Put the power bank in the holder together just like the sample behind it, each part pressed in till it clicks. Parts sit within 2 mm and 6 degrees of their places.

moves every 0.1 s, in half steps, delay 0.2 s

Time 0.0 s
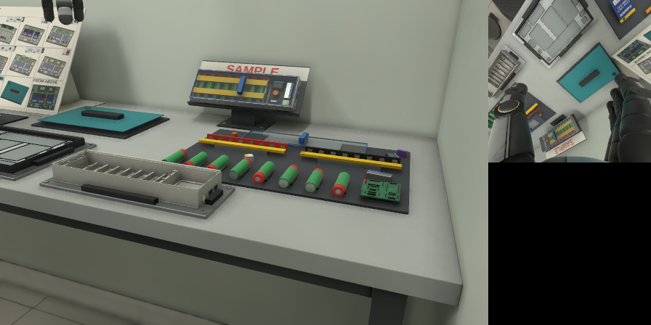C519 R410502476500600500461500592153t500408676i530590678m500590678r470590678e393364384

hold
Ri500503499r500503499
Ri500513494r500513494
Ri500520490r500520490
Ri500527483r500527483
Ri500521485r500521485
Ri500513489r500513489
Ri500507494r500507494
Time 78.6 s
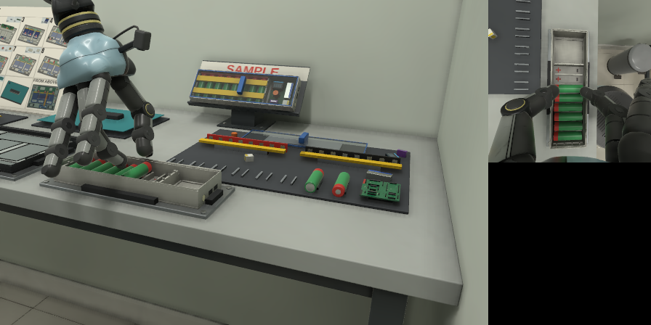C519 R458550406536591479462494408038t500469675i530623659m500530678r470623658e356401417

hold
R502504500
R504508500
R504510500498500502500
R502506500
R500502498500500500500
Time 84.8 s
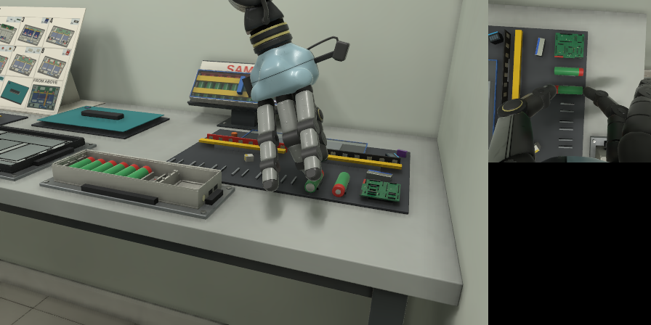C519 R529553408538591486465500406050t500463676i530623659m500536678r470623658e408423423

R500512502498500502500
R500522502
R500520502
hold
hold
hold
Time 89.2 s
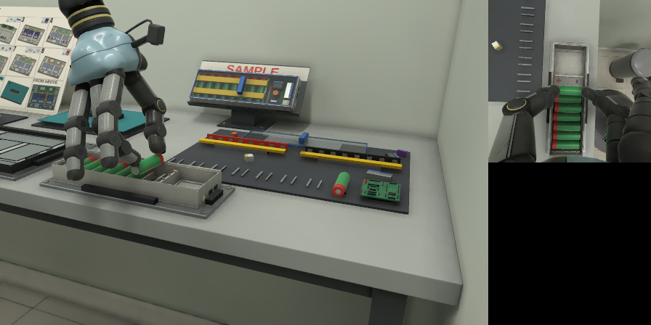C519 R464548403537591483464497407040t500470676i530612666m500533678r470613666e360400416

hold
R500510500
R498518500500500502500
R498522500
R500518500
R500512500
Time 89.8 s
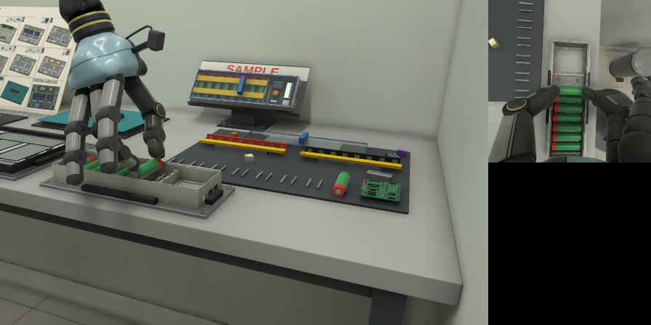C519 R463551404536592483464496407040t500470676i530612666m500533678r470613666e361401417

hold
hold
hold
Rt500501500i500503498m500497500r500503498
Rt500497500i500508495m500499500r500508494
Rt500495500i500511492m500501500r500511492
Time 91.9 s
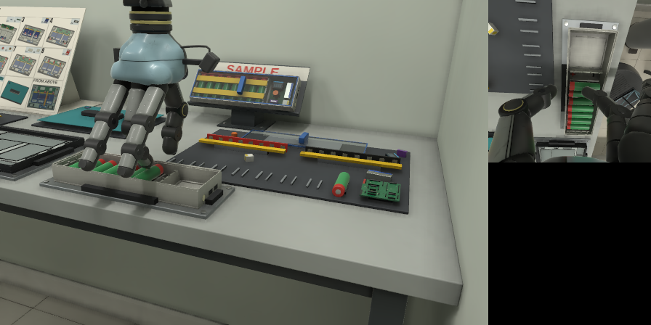C519 R467552411500600499465499406046t500465676i530625657m500533678r470625657e387399409

hold
hold
R500508498
R500516496
R498520496
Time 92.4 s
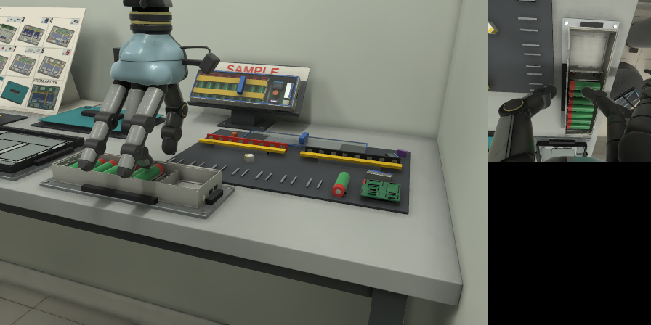C519 R467552411499600500465500406046t500465676i530625657m500533678r470625657e387399409

R498518496
R498516498m500501501
hold
Rm500503502
Rm500504503
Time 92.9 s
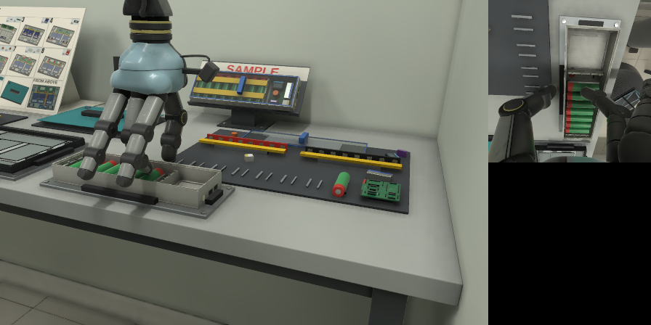C519 R467555410499600499465499406043t500465676i530625657m500531676r470625657e389401410

hold
R500498502t500498500m500507503
R504480504m500508503
R530470501500500494500m500508503
R574470497498500488500m500502500
R610482492494500482500m500498499
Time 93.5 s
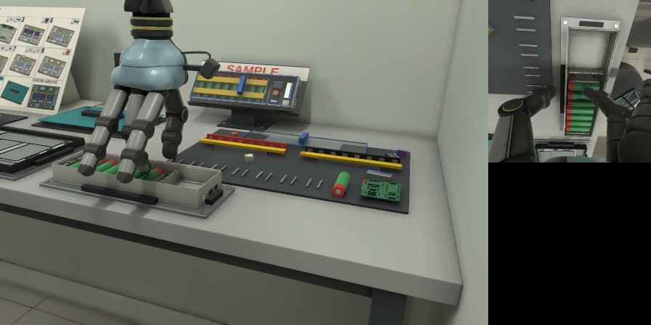C519 R468552411499600499465499406050t500463676i530625657m500537679r470625657e388400410

R630486490494500480500m500497498
R632488487492500478500
R634492487492500476500
R634500489492500476500
R636506489494500476500
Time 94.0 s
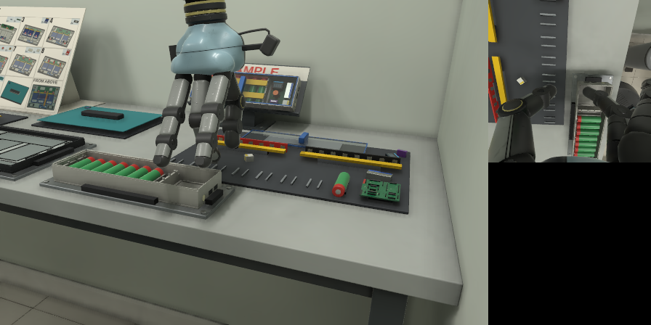C519 R493548409512599495465499406049t500463676i530625657m500535678r470625657e395406414

R636510487494500476500
R632516487492500474500
R612518490494500478500
R582522492496500484500
R548518495498500488500
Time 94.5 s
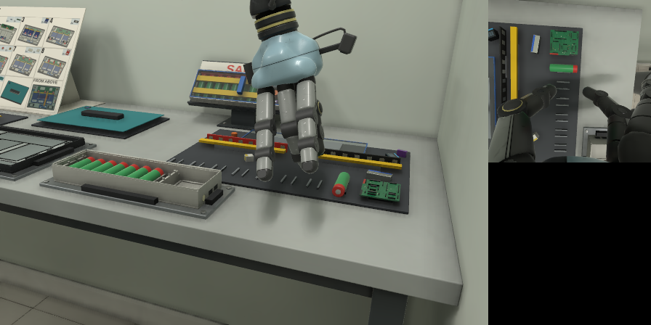C519 R530550405532594487465499406049t500463676i530625657m500535678r470625657e410420420

R520510500
hold
R500500498
hold
hold
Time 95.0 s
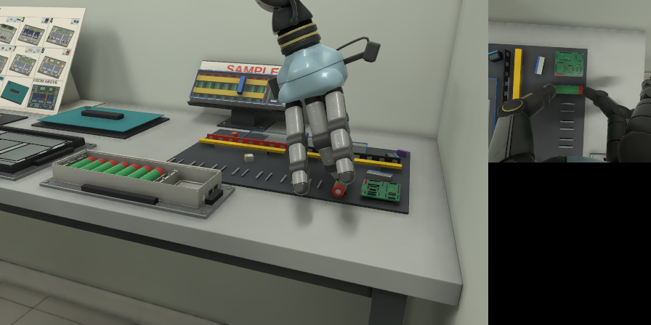C519 R539553405538591486465500406049t500463676i530625657m500535678r470625657e415428422

hold
R500512500500500502500
R500522498
R502522498498500502500
hold
hold
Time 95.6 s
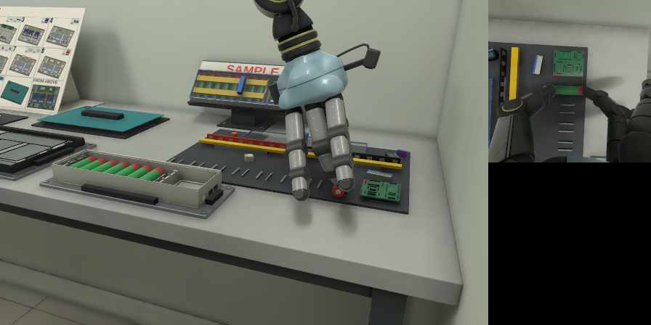C519 R539556404537592485465500407049t500463676i530625657m500535678r470625657e416429422

hold
hold
hold
Rt500503500m500497500
Rt500505500m500495500
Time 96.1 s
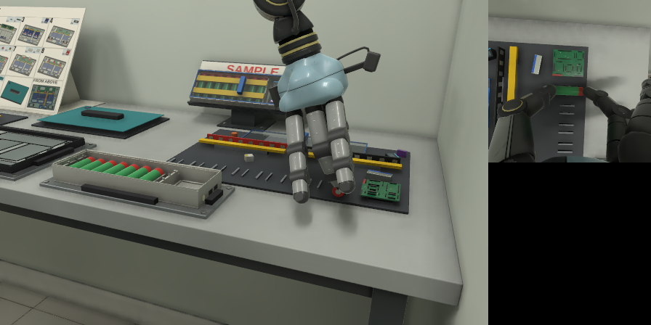C519 R539556404537592485465499406049t500463676i530625657m500535678r470625657e417430423

hold
Rt500505500m500495500
Rt500505500m500495500
Rt500505500m500501500
Rt500501500m500499500
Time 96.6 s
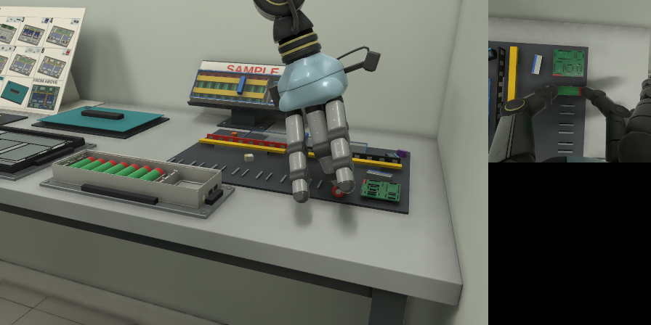C519 R539556404537592485465499406040t500468676i530625657m500531678r470625657e417430423

Rt500502499i500497503m500495498r500498502
Ri500494505m500494499r500496504
Ri500493506r500495504
Ri500493505m500495499r500496504
Ri500494504r500496503
Ri500496503r500495504
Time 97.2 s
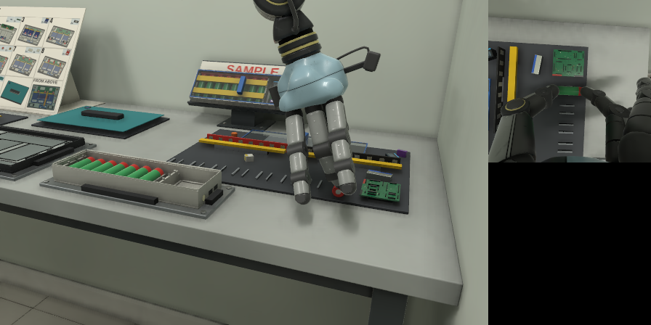C519 R539556404537592485465499406040t500468676i530619662m500531678r470620661e417430423

hold
hold
R500494500
R498486500500498500500e492492500
R490474498502486502500e492466480
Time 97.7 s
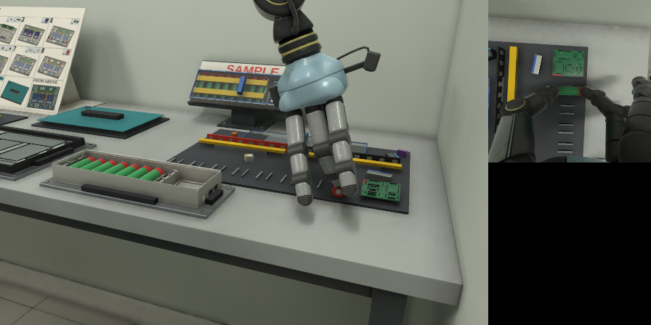C519 R539556404537592485465499406040t500468676i530614666m500531678r470615665e417430423

R478468496502472504500e497438452
R466472493502454508500
R454482495500438512500
R448488493500430514500
R444488493500424516500
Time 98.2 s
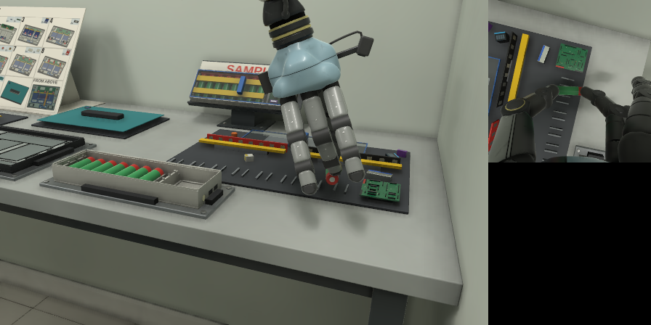C519 R535551404537593492482499402040t500468676i530614666m500531678r470615665e416419414

R440486495498418518500
R434486495496410516500
R430486497494406514500
R428488495494402512500
R428490495494400508500
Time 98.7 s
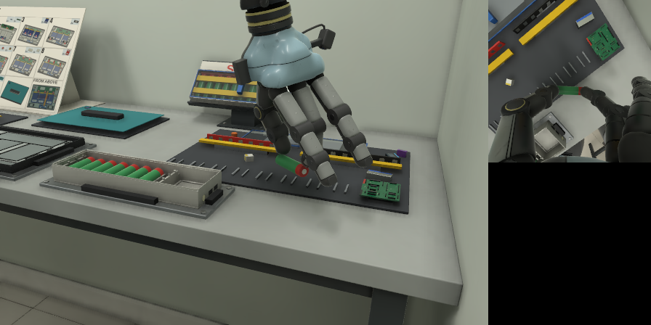C519 R518547403522597512555498417040t500468676i530614666m500531678r470615665e421401386

R428494495496402506500
R428494495500404502500e503478440
R430496495504406502500
R430500495508408502500
R434502495510410504500
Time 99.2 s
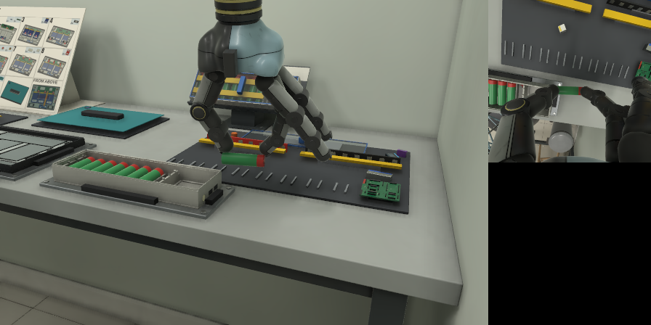C519 R500545403505598520599497487040t500468676i530614666m500531678r470615665e422393368

R432504495514410508500
R434504497516408510500
R432506497516404512500
R430506497514402516500
R440512499510418516500
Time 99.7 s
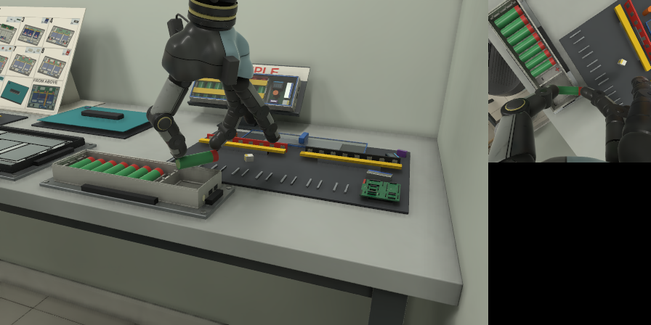C519 R483545402484595526579497562040t500468676i530614666m500531678r470615665e425391354

R458516499506442512500
R476516500502468508500
hold
hold
hold
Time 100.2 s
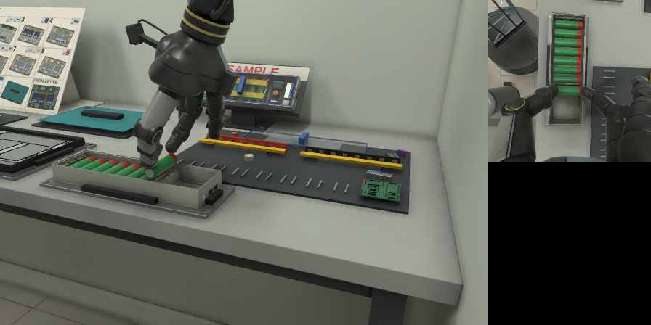C519 R471548402464592518537496593040t500468676i530614666m500531678r470615665e432396351

R500500500
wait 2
R498508498502500502500
R498516498
R498522498
R500520500
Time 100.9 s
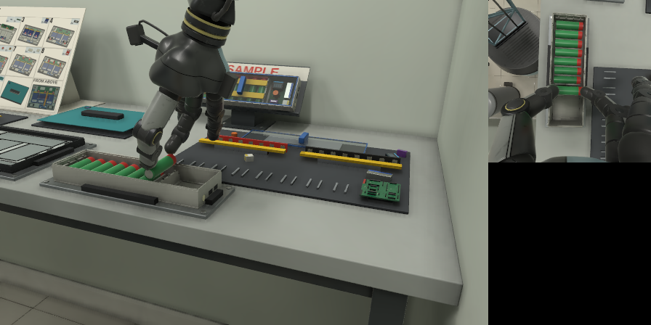C519 R471548402463591517536497593040t500468676i530614666m500531678r470615665e434396351

R498512498
R500504498
hold
R500500500
hold
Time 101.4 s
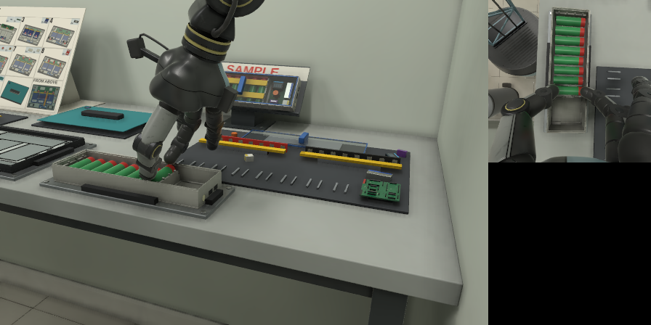C519 R471552402462591518536496593040t500468676i530614666m500531678r470615665e436398351

Rm500496499
Rt500500499i500505496m500499499r500504497
Rt500498500i500509493m500501500r500508493
Rt500497500i500510492m500502500r500509492
Rm500503500
Rm500502500
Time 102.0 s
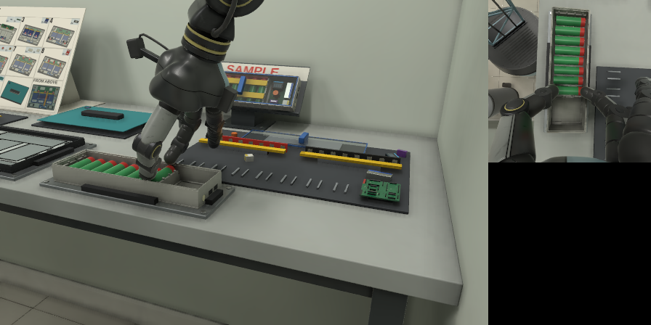C519 R471552402462591518536496593041t500467675i530620661m500531678r470620661e436399351

R500492498500500498500t500498501
R498476496498500494500t500497501
R490472486490500480500t500498500
R479482472479500460500e416442504
R473496467475500448500e408442506
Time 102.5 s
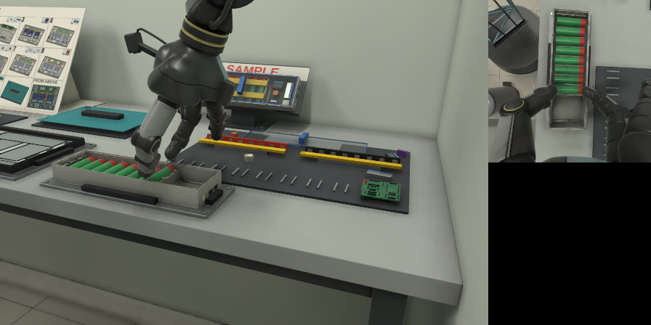C519 R471550401465592517536496593045t500465676i530624657m500533678r470625657e434397350

R479510470477500454500t500501500e424458521
R486518480483500466500
hold
R496504496496498492500
hold
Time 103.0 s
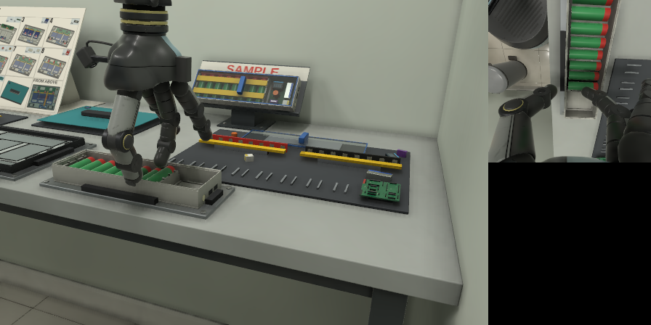C519 R467551394498600501536500593045t500465676i530624657m500533678r470625657e417386354

hold
hold
hold
R500508502500502498500
R500516502
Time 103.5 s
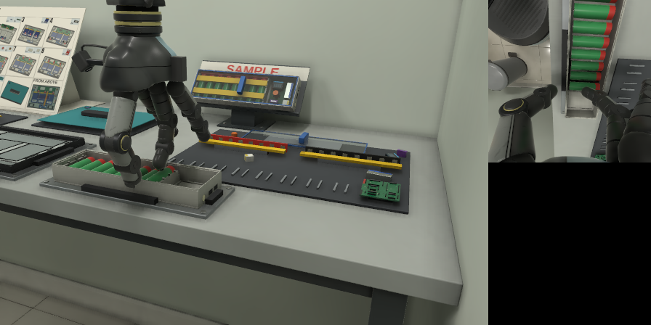C519 R467551394499600500535500594045t500465676i530624657m500533678r470625657e415386356

R500522504
R502522504
hold
R500510500
Rm500504502
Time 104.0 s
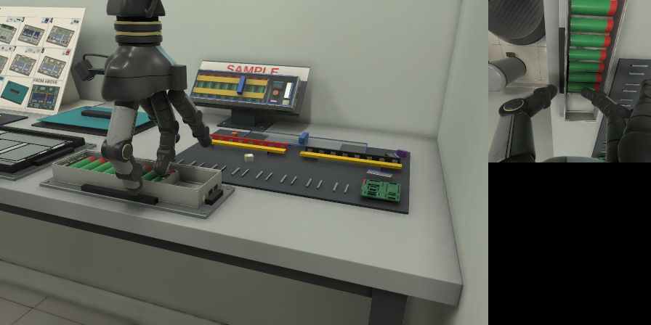C519 R467554395500600501536499593042t500465676i530624657m500530676r470625657e417387358

Rm500505503
Rm500505503
R498498498t500503500m500501502
R498480496t500507500m500497501
R512468508498520500500t500510500m500492501
R537466529500554500500t500511500m500489500
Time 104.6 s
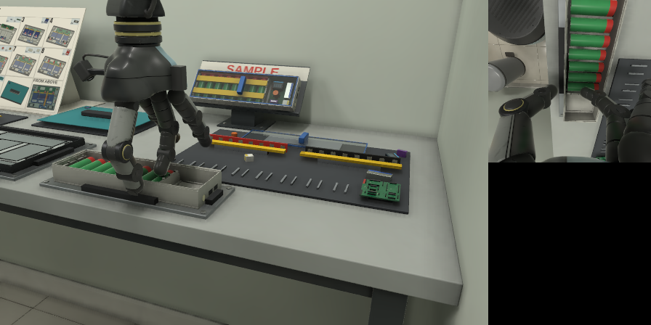C519 R467554394500600501536499593042t500466676i530624657m500531677r470625657e417387358

R557476551500584500500t500512500m500488500
R567488561500598500500t500508500m500492500
R567492563500602500500t500503499i500498502m500496498r500497503
R567494563500602500500t500501500i500501500m500499500r500500501
R569496563500602498500t500504500m500497500
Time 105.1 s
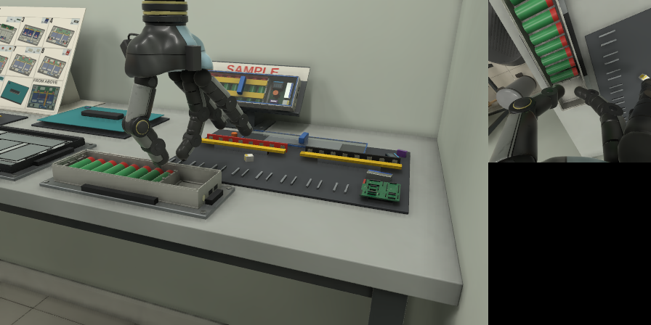C519 R475548401500600500570499571017t500479676i530624657m500519678r470625657e415388364

R567496563500600496500t500502500i500499500m500498500r500499501
R567500561500600496500t500501500i500500499m500499500r500500499
R567502561500598496500i500501499
R567504559500598496500t500502499i500502498m500497499r500501499
R565506559500596496500t500502500i500504496m500498500r500504496
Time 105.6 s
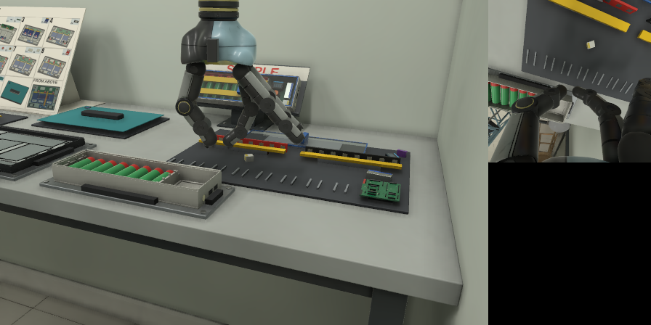C519 R492547417501600500600499490009t500483676i530622659m500515678r470623659e418397383

R565510559500596496500i500503497m500498499r500503497
R563512559498596496500t500501500i500501499m500498500r500501499
R563514559498594496500t500499501i500505495m500501501r500505495
R561512557498592496500t500501500i500504496m500498500r500504496
R563514555498590498500t500500501i500506494m500501501r500506494
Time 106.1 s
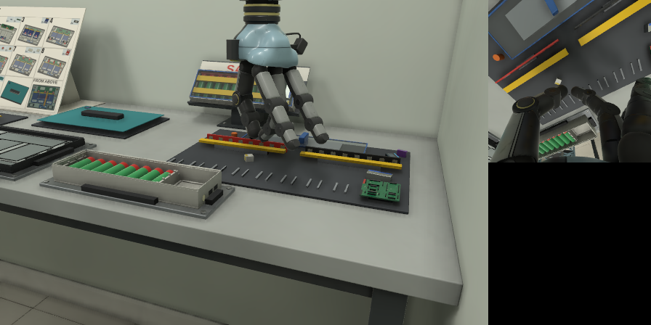C519 R510549433501600497551497414005t500484675i530619662m500513677r470619662e422412402

R559514553498586498500i500505496r500505496
R551516545498574498500
R539512533498558498500i500505496r500505496
R520508518500532500500i500504496r500504496
Ri500502498r500502498
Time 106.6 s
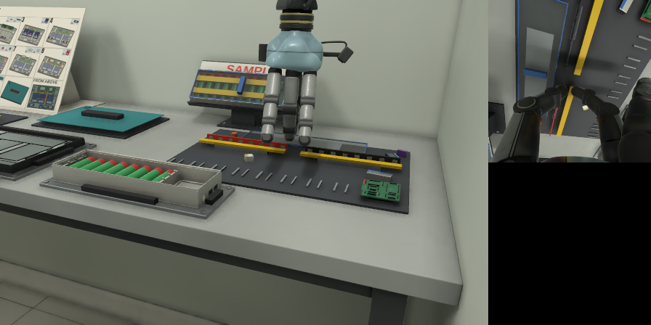C519 R524552447499600494478494403006t500484676i530621660m500513678r470621660e427432416

Rt500500499
hold
R502500500
hold
hold
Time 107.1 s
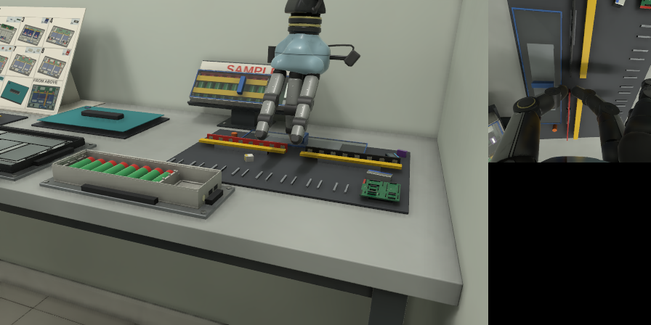C519 R527553449498600494464494407006t500484676i530624657m500513678r470624657e429436418

hold
R502508502
R504514504500498498500
R506516506
R506508508
R504502510
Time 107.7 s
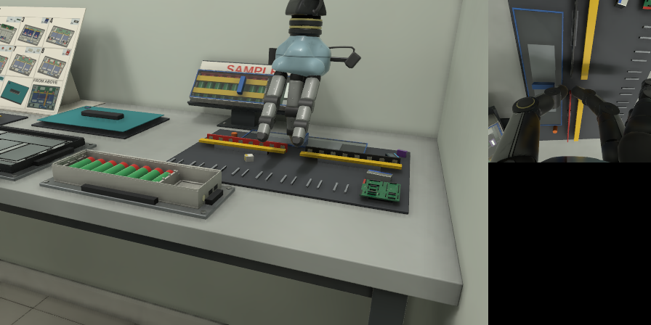C519 R527554449498600494464494407006t500484676i530624657m500513678r470624657e430437418

R504500510
hold
hold
R500500500
hold
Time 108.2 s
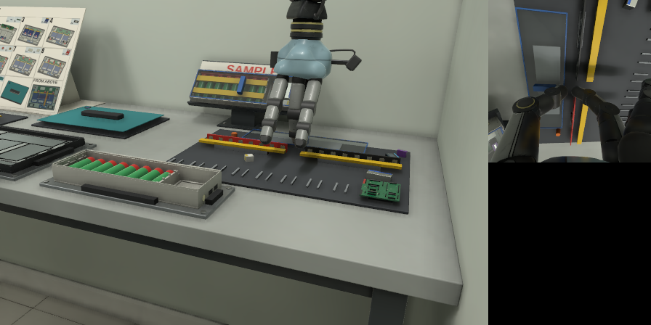C519 R529556451499600494465494406006t500484675i530624657m500513678r470624657e431440419

hold
R506492492
R518484484
R545480469498500502500
R571484459
R589494454
R591500454500500500500
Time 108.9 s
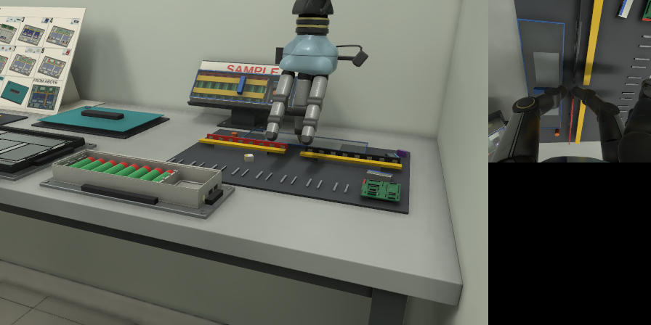C519 R533553449498600494465494406006t500484675i530624657m500513678r470624657e433440417

R569510465
R546518477
R518514492500500500500
R506506496
hold
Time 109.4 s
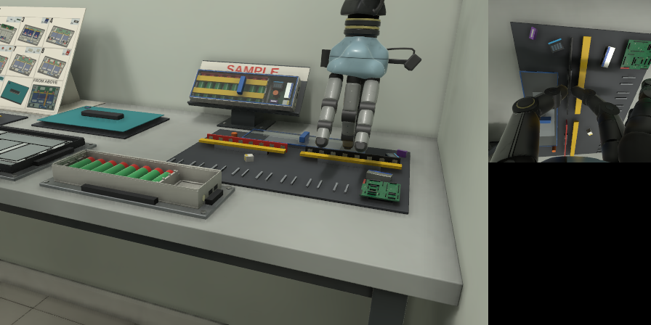C519 R551554439497600493465492407006t500484675i530624657m500513678r470624657e448452409

hold
hold
R500512500500502500500
R500520500
R500520500
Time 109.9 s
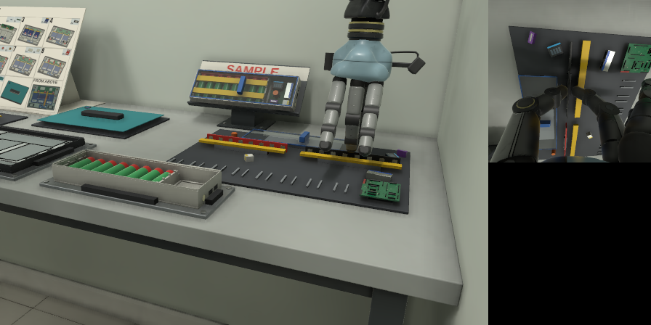C519 R552555439497600493465492407006t500484675i530624657m500513678r470624657e448453409

hold
R498500500
hold
hold
Rt500503501m500496500
Rt500504501m500495500
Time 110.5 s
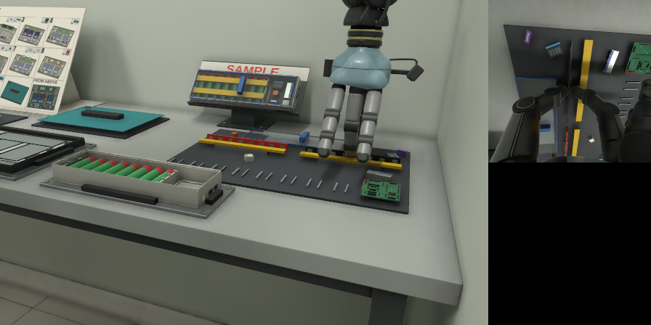C519 R552558439497600493464492407006t500484675i530624657m500513678r470624657e449455409

Rt500505500m500494500
Rt500501499m500498499
R500502500t500503498i500497502m500494497r500497502
R500504500t500504498i500493506r500493506
R500504500i500492506r500492506
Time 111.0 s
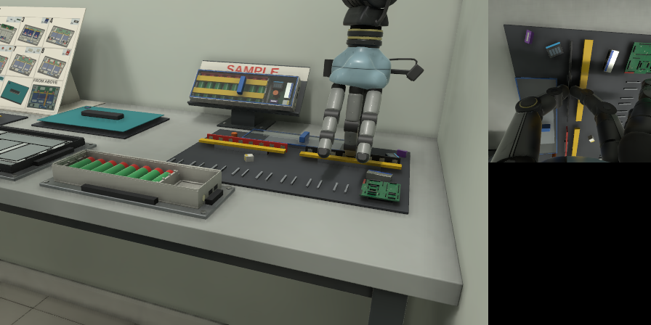C519 R552558439497600493464492407000t500487676i530624657m500510679r470624657e449455409

Ri500492506r500492506
Ri500492506m500494498r500492506
Ri500493505r500493505
Ri500493505r500493505
hold
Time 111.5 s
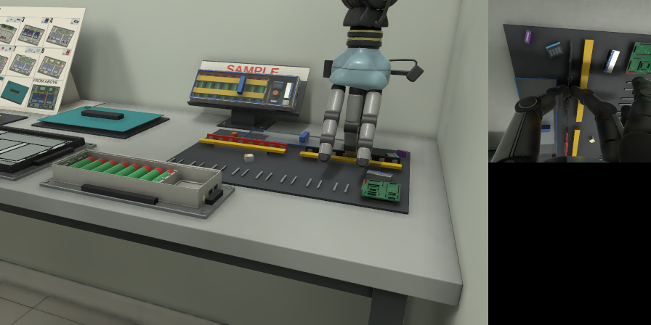C519 R552558439497600493464492407000t500487676i530613666m500509678r470613666e449455409

R500500500i500496502r500496502
R500496500
R500490500
R500482500
R500476500
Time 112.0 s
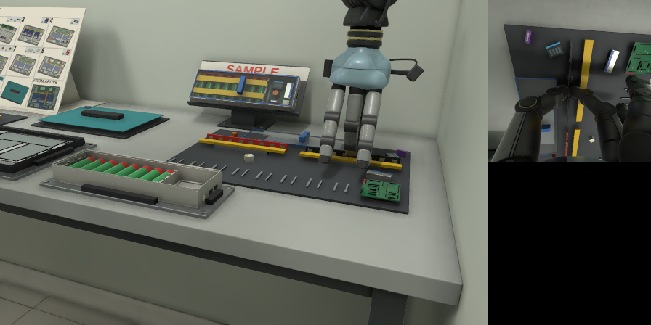C519 R552558439497600493464492407000t500487676i530606671m500509678r470606671e449455409

R494472496
R466472487498500500500
R434470475496500500500
R401472466494500502500
R385474460492500504500
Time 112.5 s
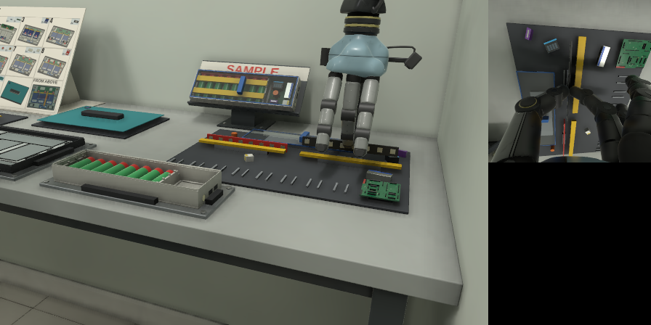C519 R548552437497600492464492407000t500487676i530606670m500509678r470605670e446450409

R377478456492500504500e406408520
R373478456490500504500e404414516
R371482454490500504500
R371484454490500504500
R371490452490500504500
